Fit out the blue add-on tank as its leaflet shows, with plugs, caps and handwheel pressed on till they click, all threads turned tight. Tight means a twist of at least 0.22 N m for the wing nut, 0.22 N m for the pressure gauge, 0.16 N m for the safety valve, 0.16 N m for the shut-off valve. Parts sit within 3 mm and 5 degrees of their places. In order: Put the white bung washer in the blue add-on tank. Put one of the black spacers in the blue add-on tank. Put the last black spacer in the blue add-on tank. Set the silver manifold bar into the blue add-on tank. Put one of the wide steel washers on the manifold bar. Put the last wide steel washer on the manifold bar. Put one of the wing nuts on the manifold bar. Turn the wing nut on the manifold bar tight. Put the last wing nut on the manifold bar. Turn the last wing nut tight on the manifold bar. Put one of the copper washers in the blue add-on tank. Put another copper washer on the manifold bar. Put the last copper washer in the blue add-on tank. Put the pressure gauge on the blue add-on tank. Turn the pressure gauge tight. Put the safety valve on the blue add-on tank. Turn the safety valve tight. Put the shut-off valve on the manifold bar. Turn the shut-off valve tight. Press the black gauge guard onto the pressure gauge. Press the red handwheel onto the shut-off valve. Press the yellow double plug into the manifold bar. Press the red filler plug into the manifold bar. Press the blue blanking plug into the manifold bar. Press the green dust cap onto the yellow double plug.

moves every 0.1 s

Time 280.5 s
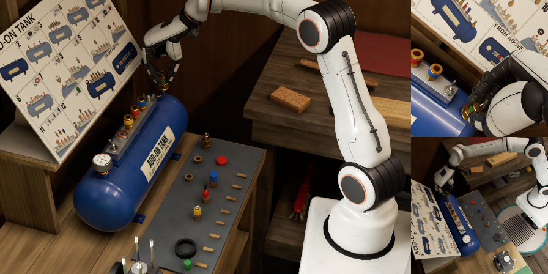C539 R471749629501600500402501522008t521552676i534581679m509580677r486561580l469559572e566664546

R489505509500493501500
R496506503
hold
Rm500497499
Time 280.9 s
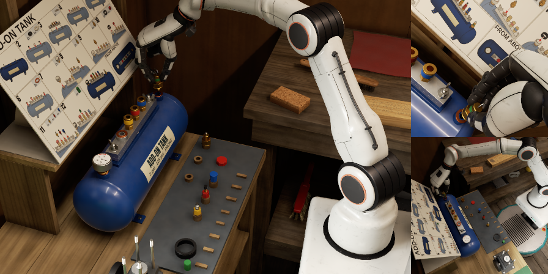C539 R467751632501600500401501516008t521552676i534581679m509580677r486561580l469559572e563668550

R501498499
R501499499500500501500
R502501499499500503500
R502502499498500505500
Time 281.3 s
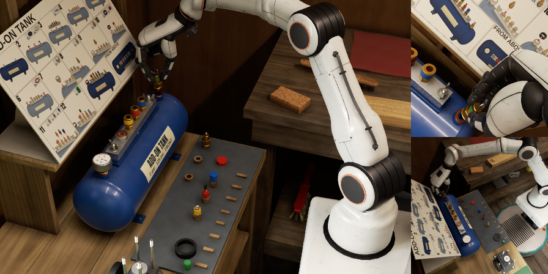C539 R467751632498600499401499516008t521552676i534581679m509580677r486561580l469559572e564668550

R502503499
R501505499
R501506499
R501506498
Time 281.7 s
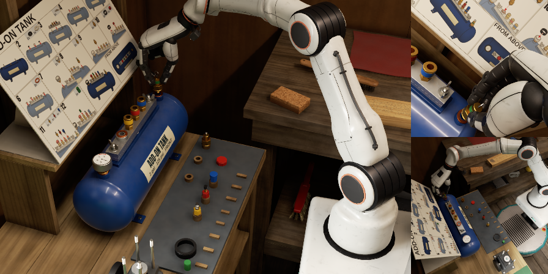C539 R467754632496600498401496516008t521552676i534581679m509580677r486561580l469559572e564668551

R501506498
R501506498
R501503499
hold
